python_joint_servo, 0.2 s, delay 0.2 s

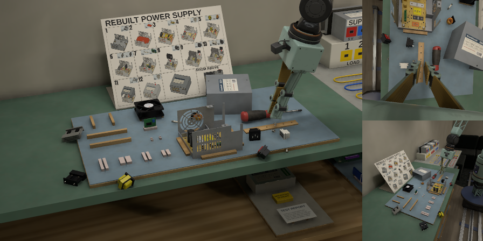R joints -29 35 116 -4 14 -27, 709 367 71, 25 12 -96, 84 -52 15, 14. Torso joints 67. Base. Camera -223 1558 816, 67 -59 -46, -67 -74 -3
arm.servo_j([-0.502, 0.606, 2.018, -0.066, 0.240, -0.472])
arm.gripper.move(0.014)
torso.move(0.067)
base.move(0.000, 0.000, 0.000)

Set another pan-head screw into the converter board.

arm.servo_j([-0.480, 0.601, 2.055, 0.248, 0.167, -0.874])
